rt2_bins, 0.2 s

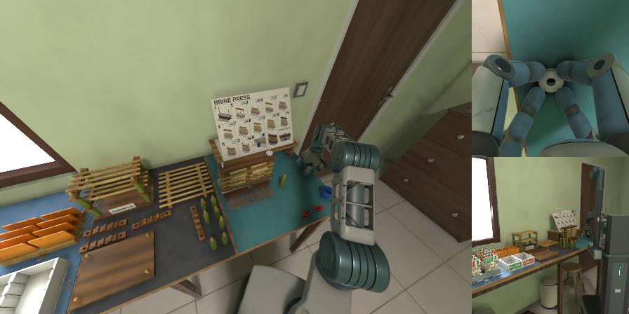R 710 82 18, 0 0 -100, -1 100 0, 25, tips 0 -21 158, 23 0 158, 0 22 158, -23 0 158. Base. Head 25 45. Camera 14 197 707, 64 30 -71, 42 -91 0

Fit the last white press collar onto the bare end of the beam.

0 128 128 129 128 128 128 243 128 130 127 125 128 127 128 125 127 131 128 127 128 128 128 128 128
